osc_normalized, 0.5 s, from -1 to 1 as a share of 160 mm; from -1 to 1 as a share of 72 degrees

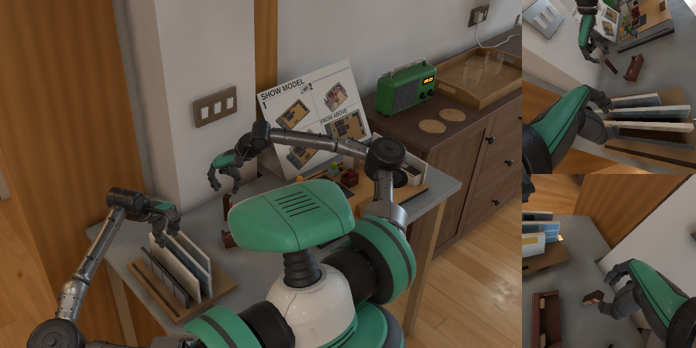R 608 -166 127, 0 0 -100, 88 47 0, 38, tips 15 20 125, 23 73 125, 6 74 125, -10 40 66, -21 39 59. L 522 80 144, -1 -1 -100, -48 88 0, 32, tips 15 -23 125, 24 -70 126, 7 -70 125, -10 -40 66, -21 -39 60. Base. Camera -401 517 1070, 63 -51 -59, -63 -77 -1

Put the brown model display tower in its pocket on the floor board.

[-0.004, -0.007, -0.190, -0.006, 0.001, 0.014, 0.62, 0.000, 0.058, 0.000, 0.000, -0.051, 0.000, 0.000, -0.057, 0.000, 0.000, 0.000, 0.000, 0.000, 0.000, 0.000, 0.000, 0.000, 0.000, 0.000, 0.000, 0.000, 0.33, 0.000, 0.000, 0.000, 0.000, 0.000, 0.000, 0.000, 0.000, 0.000, 0.000, 0.000, 0.000, 0.000, 0.000, 0.000, 0.000, 0.000, 0.000]
